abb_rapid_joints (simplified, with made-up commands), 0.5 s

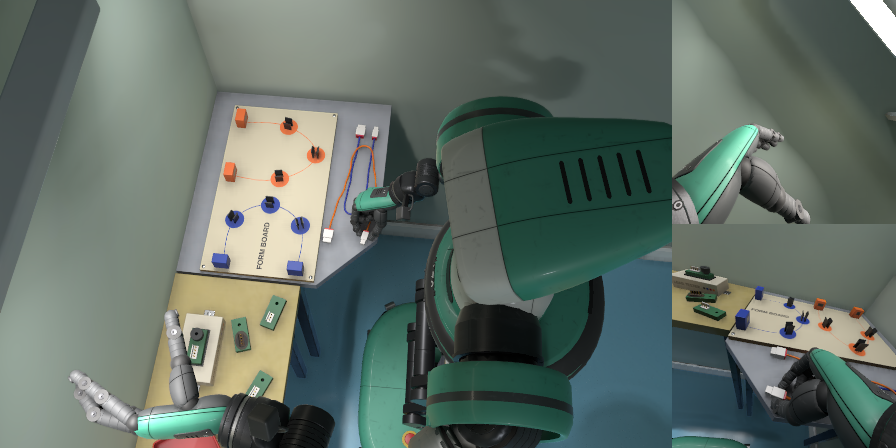R joints -55 13 10 131 31 -34 15, 234 -236 15, 11 38 -92, 96 -27 0, 5, tips 16 31 125, 16 59 126, 6 43 74, -10 40 66, -21 39 60. L joints 57 36 2 129 42 -85 110, 460 218 702, 65 -76 2, -76 -65 0, 96, tips 15 12 123, 21 -106 124, 4 -106 125, -13 -107 122, -28 -104 102. Torso joints 375. Base. Camera 181 371 1440, 8 -40 -91, -99 -9 -4
T_ROB_R: MoveAbsJ [-54.7,12.6,10.5,130.6,30.7,-34.3,15.0], v10, fine, tool0;
T_ROB_R: g_MoveTo 5.1;
T_ROB_R: Set_thumb [16.3,31.3,125.0];
T_ROB_R: Set_index [15.8,59.3,125.7];
T_ROB_R: Set_middle [6.2,43.4,73.9];
T_ROB_R: Set_ring [-9.9,39.9,65.9];
T_ROB_R: Set_little [-20.8,39.1,59.8];
T_ROB_L: MoveAbsJ [56.9,36.1,2.5,128.7,42.0,-84.8,110.0], v10, fine, tool0;
T_ROB_L: g_MoveTo 96.0;
T_ROB_L: Set_thumb [15.0,12.0,123.1];
T_ROB_L: Set_index [21.1,-105.6,124.2];
T_ROB_L: Set_middle [4.0,-106.2,125.3];
T_ROB_L: Set_ring [-12.6,-106.9,121.5];
T_ROB_L: Set_little [-28.1,-104.4,102.2];
Set_torso [374.7];
Set_base [0.0,0.0,0.0];

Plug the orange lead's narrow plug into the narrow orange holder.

T_ROB_R: MoveAbsJ [-55.7,12.0,11.8,133.7,30.3,-36.4,16.1], v40, fine, tool0;
T_ROB_R: g_MoveTo 0.0;
T_ROB_R: Set_thumb [17.5,56.2,115.6];
T_ROB_R: Set_index [20.1,36.0,115.7];
T_ROB_R: Set_middle [6.2,43.4,71.0];
T_ROB_R: Set_ring [-9.9,39.9,63.0];
T_ROB_R: Set_little [-20.8,39.1,56.8];
T_ROB_L: MoveAbsJ [56.9,36.1,2.5,128.7,42.1,-84.8,110.0], v10, fine, tool0;
Set_base [0.1,-0.1,0.0];
